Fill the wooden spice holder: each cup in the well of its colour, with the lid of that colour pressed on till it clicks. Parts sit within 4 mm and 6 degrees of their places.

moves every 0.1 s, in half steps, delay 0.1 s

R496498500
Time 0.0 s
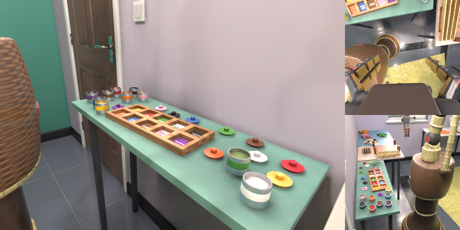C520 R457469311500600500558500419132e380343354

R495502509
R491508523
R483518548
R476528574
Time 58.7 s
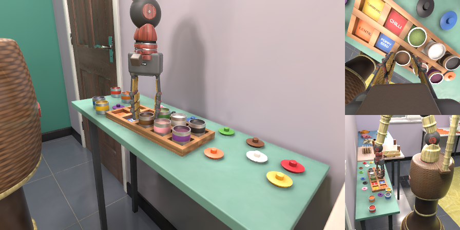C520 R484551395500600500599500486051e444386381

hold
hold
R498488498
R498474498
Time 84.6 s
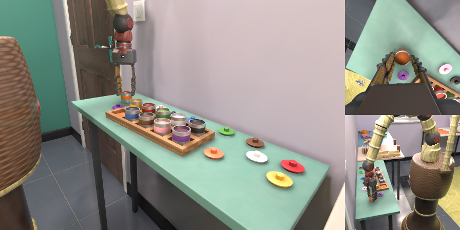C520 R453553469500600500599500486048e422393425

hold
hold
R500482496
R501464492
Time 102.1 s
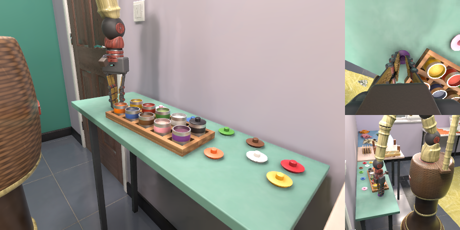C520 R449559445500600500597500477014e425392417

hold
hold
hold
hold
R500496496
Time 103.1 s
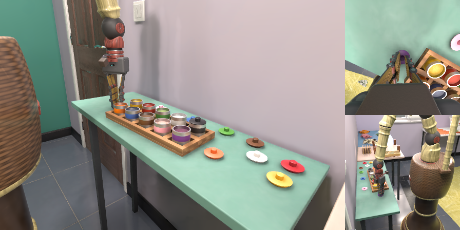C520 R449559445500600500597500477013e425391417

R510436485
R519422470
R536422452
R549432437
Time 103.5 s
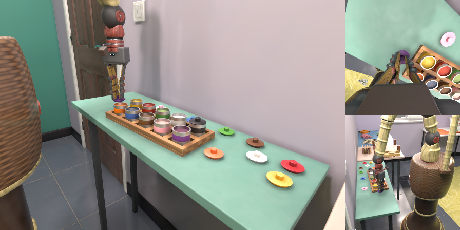C520 R451547442500600500597500477013e422382410

R561450426
R565466421
R566480417
R568486415
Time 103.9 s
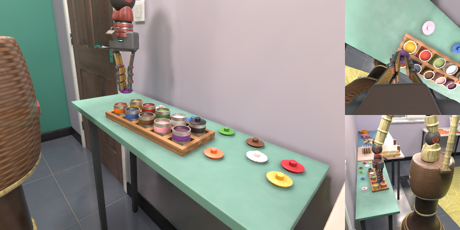C520 R463537427499600501597501477013e425374397

R568492413
R568496413
R568500413
R568500413
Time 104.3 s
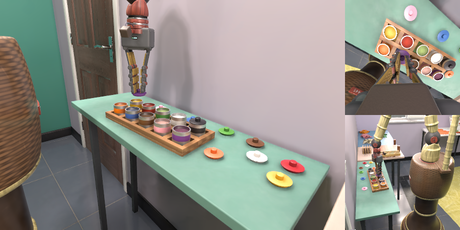C520 R478535410499600501597501477013e432374386

R570498413
R568498413
R568500415
R566502415
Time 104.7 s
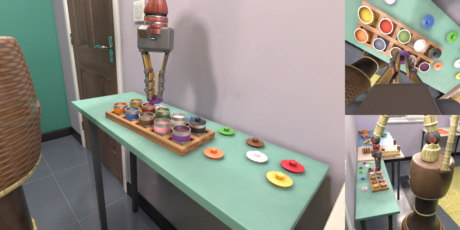C520 R492535391499600501597501477013e439376376

R565504419
R559508426
R542514446
R524516468
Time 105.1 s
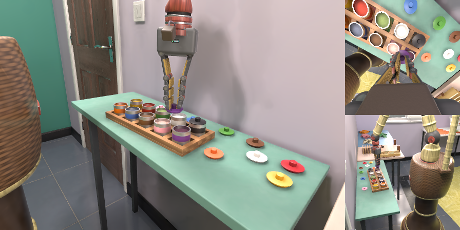C520 R506536374499600501597501477013e447380366

R510510487
hold
hold
hold
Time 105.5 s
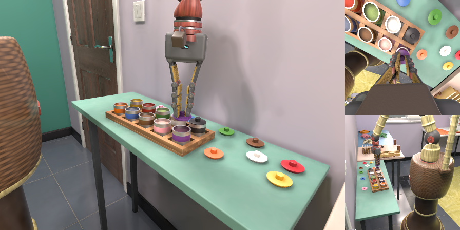C520 R510538370500600500597500477013e450383364

hold
hold
R496498502
hold
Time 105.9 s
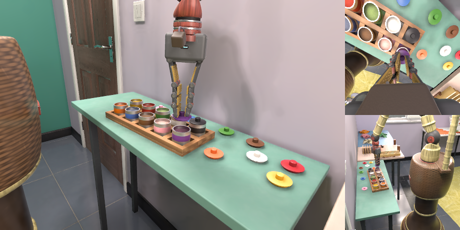C520 R510538370500600500597500477013e450383364

hold
hold
R498512500
R498526500
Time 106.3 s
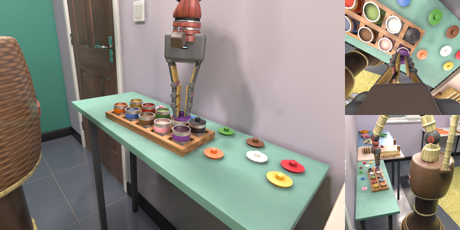C520 R510539370500600500597500477013e450383364

R498532500
R500528502
R496524502
R494518499
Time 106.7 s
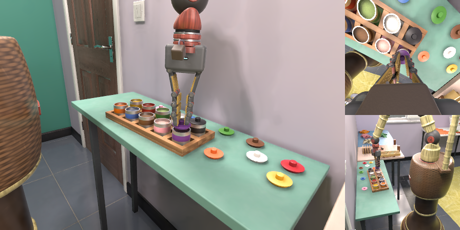C520 R510545370499600500597501477013e453387365

R494514499
R492516499
R492516499
hold
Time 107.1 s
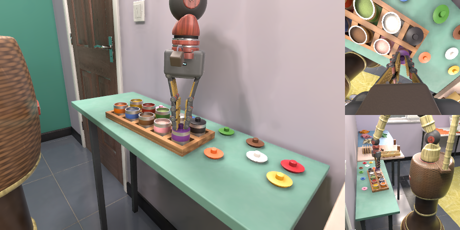C520 R510548370500600500597500477013e455389365

hold
R496506500
R498496500500500500514
R498494500
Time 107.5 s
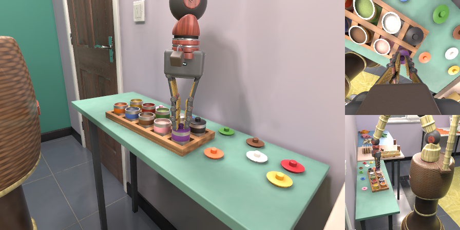C520 R510548370500600500597500477013e455389365

R498494500500500500500
hold
hold
hold
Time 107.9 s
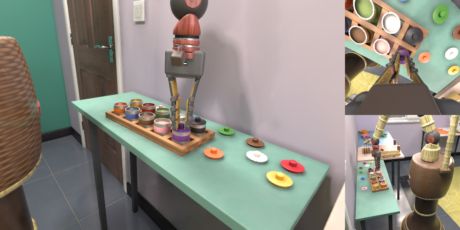C520 R510547370500600500597500477019e454389365

hold
hold
R498494500
R498482500
R500470500
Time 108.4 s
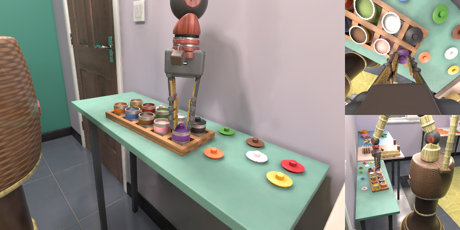C520 R510547370500600500597500477027e454389365

R515470496
R533480490
R563494481
R585504475
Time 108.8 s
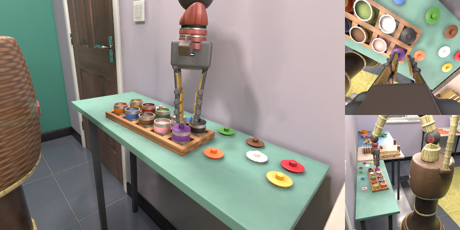C520 R515542368500600500597500477027e454387364

R596508472
R596510472
R596510472
R594512472
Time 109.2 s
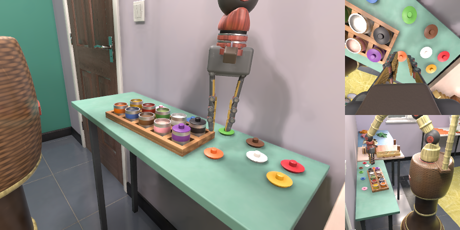C520 R536545363499600500597501477027e463396361

R589518474
R579524477
R552526484
R527522491
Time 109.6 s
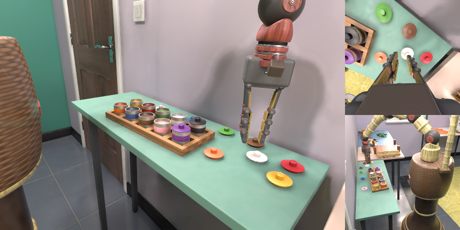C520 R555550357499600500597501477027e473411357

R506510499
hold
hold
hold
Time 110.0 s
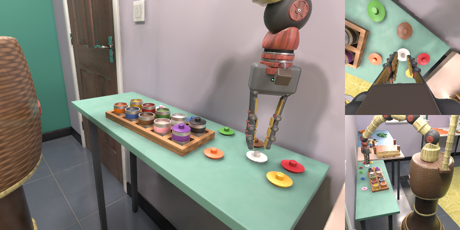C520 R557552356500600500597500477027e475415357

R500514498
R502528496500500500482
R500530498
R498520500
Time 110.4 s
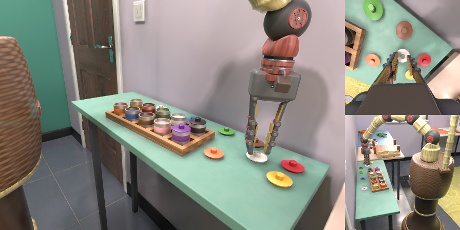C520 R557557356499600500597501477027e476418357

R496508502
hold
hold
hold
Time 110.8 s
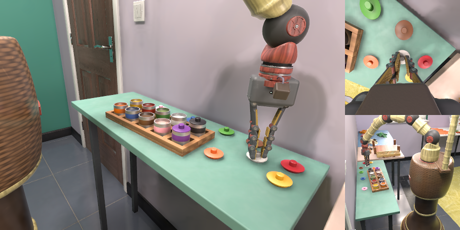C520 R557559356500600500597500477014e477421357

hold
R498496500500500500495
hold
R496496500
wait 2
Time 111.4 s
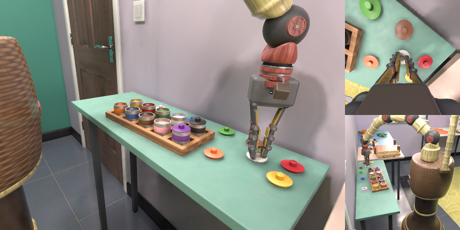C520 R557559356500600500597500477013e477421357

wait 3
R496494502
hold
hold
R498496500
R498488500
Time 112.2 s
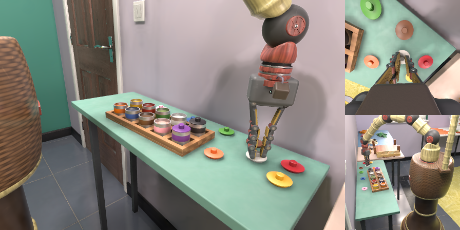C520 R557559356500600500597500477013e477420357

R496472502
R489448507
R476424517
R460416530
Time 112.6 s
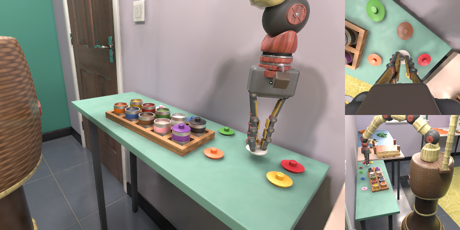C520 R556552357500600500597500477013e475416357

R443424546
R427442556
R418456563
R414472567
